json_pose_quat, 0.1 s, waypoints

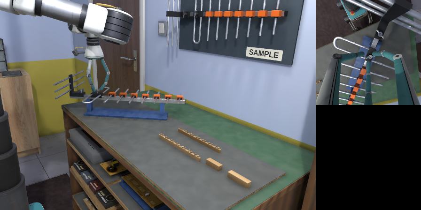R 442 -2 135, 0 0 -100, 80 59 0, 30, tips 0 -21 200, 19 11 199, -18 11 199. Base. Camera -57 -1120 453, 58 75 -32, 79 -61 2
{"arm": {"position": [0.442, -0.002, 0.135], "rotation": [0.001, 0.450, 0.893, 0.000], "gripper": 0.030, "thumb": [0.000, -0.021, 0.200], "index": [0.019, 0.011, 0.199], "middle": [-0.018, 0.011, 0.199]}, "base": [0.000, 0.000, 0.000]}

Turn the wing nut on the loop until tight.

{"arm": {"position": [0.442, -0.002, 0.126], "rotation": [0.001, 0.453, 0.891, -0.001], "thumb": [0.000, -0.021, 0.199], "middle": [-0.019, 0.011, 0.199]}}
